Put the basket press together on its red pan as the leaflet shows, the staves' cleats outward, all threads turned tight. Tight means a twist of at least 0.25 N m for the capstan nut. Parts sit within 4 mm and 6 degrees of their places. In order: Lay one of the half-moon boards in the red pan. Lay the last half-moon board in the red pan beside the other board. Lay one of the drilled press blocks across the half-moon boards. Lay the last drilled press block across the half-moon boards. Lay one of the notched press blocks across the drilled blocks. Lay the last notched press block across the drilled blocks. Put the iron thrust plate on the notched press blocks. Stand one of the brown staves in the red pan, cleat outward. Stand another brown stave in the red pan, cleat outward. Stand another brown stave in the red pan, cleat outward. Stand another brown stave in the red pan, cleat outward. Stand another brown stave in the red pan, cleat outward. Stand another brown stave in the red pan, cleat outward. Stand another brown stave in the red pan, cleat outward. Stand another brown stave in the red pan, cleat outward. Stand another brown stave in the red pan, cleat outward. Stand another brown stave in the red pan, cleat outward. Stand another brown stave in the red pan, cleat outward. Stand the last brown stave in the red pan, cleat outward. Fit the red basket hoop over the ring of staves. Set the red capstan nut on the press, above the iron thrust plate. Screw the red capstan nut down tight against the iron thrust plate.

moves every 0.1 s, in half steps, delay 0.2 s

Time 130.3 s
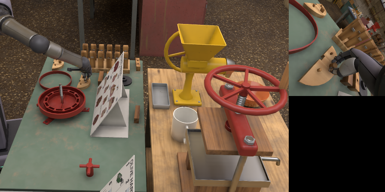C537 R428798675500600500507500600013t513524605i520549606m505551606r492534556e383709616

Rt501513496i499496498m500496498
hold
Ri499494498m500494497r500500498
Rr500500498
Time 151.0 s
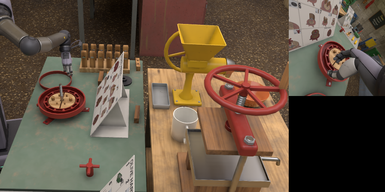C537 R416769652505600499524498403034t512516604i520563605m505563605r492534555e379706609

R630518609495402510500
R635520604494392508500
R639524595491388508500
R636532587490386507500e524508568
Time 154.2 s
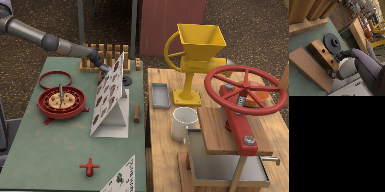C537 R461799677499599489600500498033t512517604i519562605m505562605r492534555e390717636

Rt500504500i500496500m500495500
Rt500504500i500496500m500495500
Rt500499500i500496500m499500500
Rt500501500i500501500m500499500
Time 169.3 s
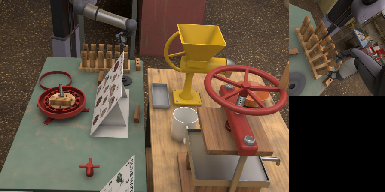C537 R483754708501600501452499588039t512513604i520565605m505566605r492534555e427693701

R574562638497374500500t500497500m500503500
R556582630497384500500
R538610604499410499500
R522634569500440500500e557574580
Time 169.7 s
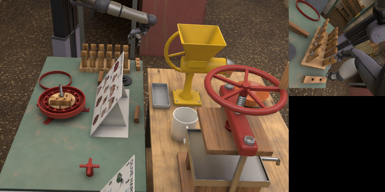C537 R501763731500600500404500527048t512509604i520570605m505570605r492534555e458696720

R511642536501468499500e533584562
R504630516e520584552
R500590506
hold
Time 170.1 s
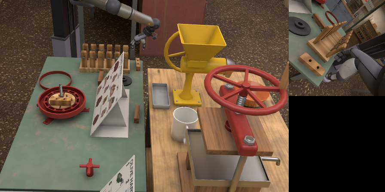C537 R505784742499600500400499493049t512508604i520570605m505571605r492534555e466708733

hold
R499502501499500499500
hold
hold
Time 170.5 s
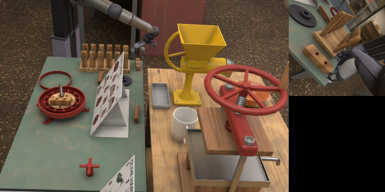C537 R505793742500600500400500492049t512508604i520570605m505571605r492534555e466712735

hold
R500510503t500503500i500499500m500499500
R499524501t501509500i500496500m500496500r500500499
R497534503t500506500i500495500m500495500r500500501
R499536501i500495500m500495500
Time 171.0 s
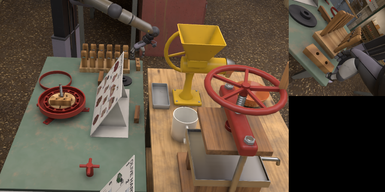C537 R505794742500600500400500492045t513511604i520569605m505570605r492534555e467713736

R500526503t500501500i500499500m500499500r500500501
Rt501509499i500496500m500496499r500500498
Rt500502500i500499500m500498500r500500499
Rt500508499i500495500m500495499r500500498
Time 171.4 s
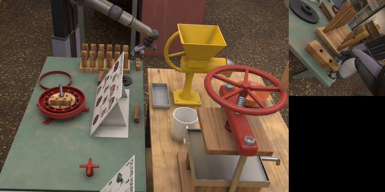C537 R505799742500600500400500492036t513516604i520565605m505565605r492534555e467717738

R499498501t499502500i500496500m500496500r500500501
Ri500496500m500496500
Rt500502501i500496500m500496501
Ri500496500m500496500
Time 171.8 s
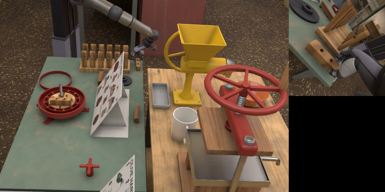C537 R505799742500600500400500492026t513521604i520560605m505560605r492534555e467717738

Rt500503500i500496500m500496500
Ri500499500m500499500
Rt501511497i500496499m500496499r500500499
Rt502518494i499493498m500493497r500500497
Rt502520493i499491497m500491496
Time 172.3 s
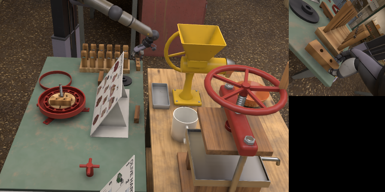C537 R505799742500600500400500492023t513522605i520558605m505558605r492534555e467717738

Ri499490497m500490496
Rr500500498
Rr500500498
Rr500500498
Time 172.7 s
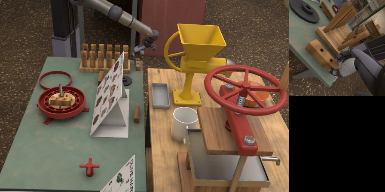C537 R505799742500600500400500492020t513524604i520557605m506557605r492534551e467717738

hold
Rr500500498
hold
R499482501500502500500
R499456501500504500500r500501498
R499432499500524500500
R499420496499556499500
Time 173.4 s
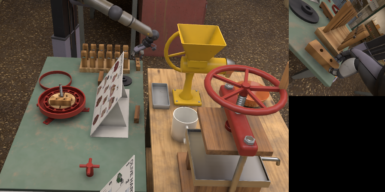C537 R505797742500600500400500493020t513524604i520557605m506557605r492534549e467715737

R499422493500590500500
R499432490500612500500r500501499e461474433
R499440484500624500500e450478424
R498442480500630500500e435478414
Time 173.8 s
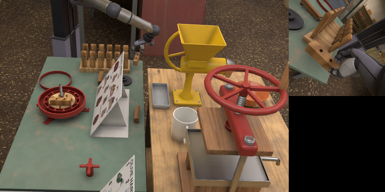C537 R505785741501600499406501533020t513524604i520557605m506557605r492535547e463708728

R496434469501632501500e418468407
R494424454501632501500e400460405
R489414437501632501500e385454407
R482408421501632501500e369456413
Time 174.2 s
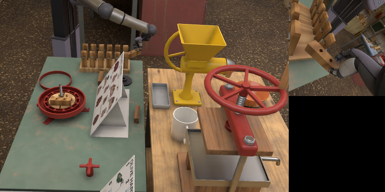C537 R505775736500600499453501588020t513524604i520557605m506557605r492536547e451703714

R477414413501632501500
R473428411501632501500
R470446414501630501500
R467462419503630500500
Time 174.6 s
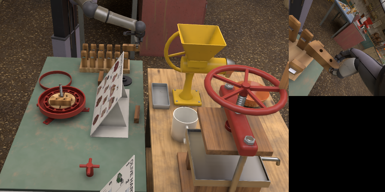C537 R502761722499600499525501597020t513524604i520557605m506557605r492536547e429696701

R465470421503630500500
R465476423503630500500
R468480432501620499500
R474484445501602499500
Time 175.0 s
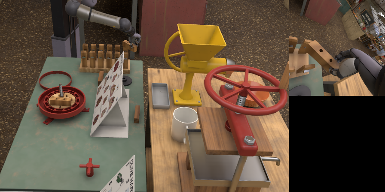C537 R496756708499600501584501554020t513524604i520557605m506557605r492536547e407695697

R483488461501572499500
R492492480501540499500
R498496491500518500500
hold
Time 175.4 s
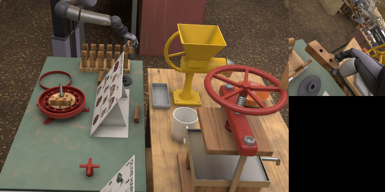C537 R493754700500600502599500510020t513524604i520557605m506557605r492536547e397698698

hold
R500498503
hold
hold
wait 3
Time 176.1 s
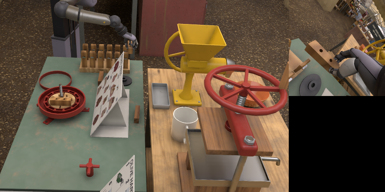C537 R493754700500600502600500508020t513524604i520557605m506557605r492536547e396698698

R500500503
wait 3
R494482497
R484470488
R455478463
R424498437
R396516413500506500500
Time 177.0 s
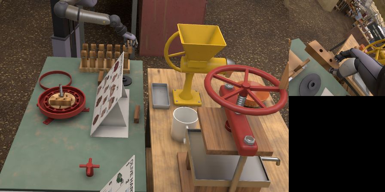C537 R491752699500600502600500508020t513524604i520557605m506557605r492536547e394699699

R380522404500510500500
R370518402500520500500
R366512403500526500500e410532544
R361504405501534501500
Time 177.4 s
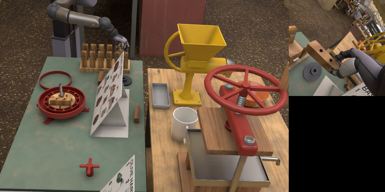C537 R475754685500600502600500504020t513524604i520557605m506557605r492536547e379706703

R361500405501538501500
R361494405501542501500
R361492405503546500500
R361490405501554499500
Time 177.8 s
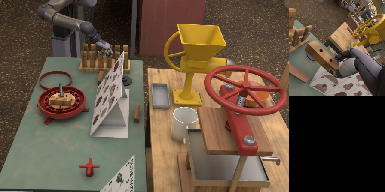C537 R452755669501600502599499485020t513524604i520557605m506557605r492536547e366710711

R363490403501562499500
R366490398500572500500
R369490395500584500500e479494516
R375490390501598499500e488488508
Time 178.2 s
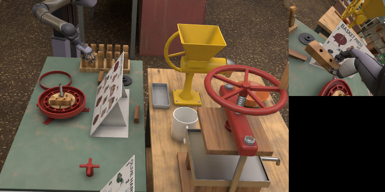C537 R429753653503600503590499456020t513524604i520557605m506557605r492536547e358710718

R379492386501612499500e500484497
R386508387500620497500e512480484
R397530393499616499500e527486473
R424568417499592499500
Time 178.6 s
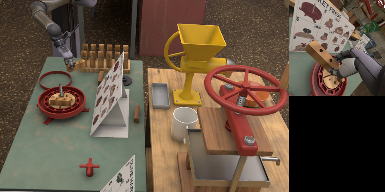C537 R408752635505600503553500415020t513524604i520557605m506557605r492536547e357708718

R453602445497562500500
R479622474497532500500
R493620490
R501584499
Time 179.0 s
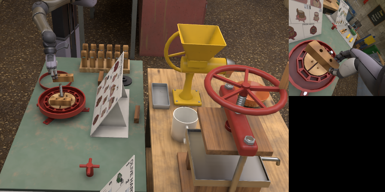C537 R395764622507600500506500400020t513524604i520557605m506557605r492536547e363709714

R501544501
hold
hold
hold
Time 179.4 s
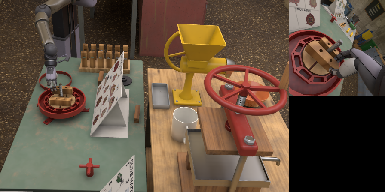C537 R394778621507600499502499400020t513524604i520557605m506557605r492536547e365711712

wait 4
R504496502
hold
hold
R504498502
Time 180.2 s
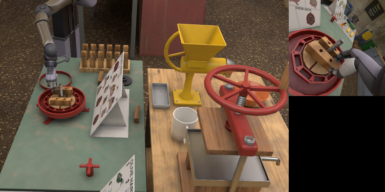C537 R394778621507600499503499400020t513524604i520557605m506557605r492536547e366711712

hold
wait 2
R501504501
R501512501499500499500
R501518501
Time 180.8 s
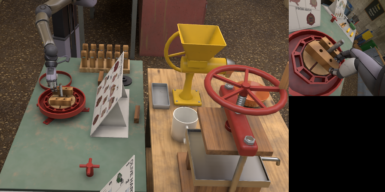C537 R395778621507600499503499400020t513524604i520557605m506557605r492536547e366711712

R501518501
R503512503
hold
hold
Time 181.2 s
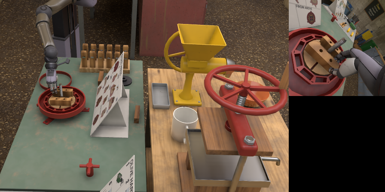C537 R395781621507600499503498400020t513524604i520557605m506557605r492536547e367712711

Rt503518494i499489497m499491497
hold
hold
R500502503500502500500
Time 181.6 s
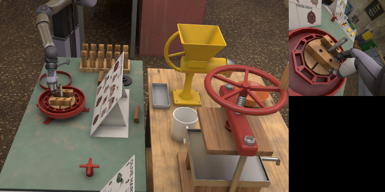C537 R395782621507600498503498400020t513524604i520557605m505557605r492536547e367712711

R500506503t501514496i499492498m500493498e503510500
R501506501501502501500t500505499i500497499m500498499
R501504501t500499500i500501500m500501500
R501500501t500498500i500502500m500502500
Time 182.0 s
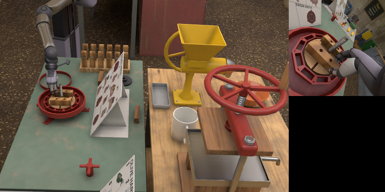C537 R395783621507600499502499400021t514523604i520557605m505557605r492536547e367713711

Rt500497500i500503500m500503500
Rt500496500i500504500m500504500
Rt500494500i500505500m500505500r500499504
Rr500498505
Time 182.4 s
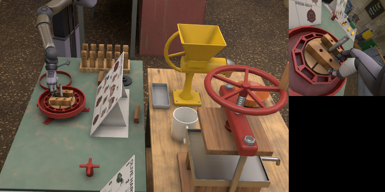C537 R395783621507600499502499400028t513520604i521561605m505560605r492536547e367713711

Rt499496500r500498506
Rr500499505
Ri499500500r500500504
hold
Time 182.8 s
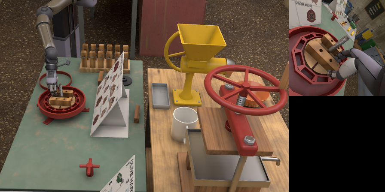C537 R395783621507600499502499400036t513515604i521564605m505564605r492534553e367713711

hold
R503458503
R503418506500502500500
R510378520500504500500e459468524
